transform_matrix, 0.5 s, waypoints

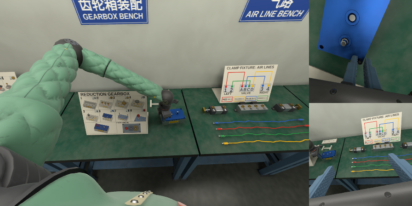R 420 -583 1373, 77 40 -50, 46 -89 1, 110. L 634 97 890, 0 1 -100, -85 -53 0, 14. Base. Head 16 47. Camera 136 18 1593, 65 19 -73, 28 -96 0
right matrix: 0.439 0.461 0.772 0.420 0.236 -0.888 0.396 -0.583 0.867 0.008 -0.498 1.373; gripper: 0.110
left matrix: 0.531 -0.848 -0.002 0.634 -0.848 -0.531 0.005 0.097 -0.005 -0.001 -1.000 0.890; gripper: 0.014
base: 0.000 0.000 0.000
head: 0.279 0.820

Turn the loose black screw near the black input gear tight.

right matrix: 0.438 0.461 0.772 0.420 0.237 -0.888 0.395 -0.583 0.867 0.009 -0.498 1.372
left matrix: 0.992 0.129 -0.005 0.635 0.129 -0.992 0.005 0.097 -0.004 -0.005 -1.000 0.890
head: 0.278 0.820
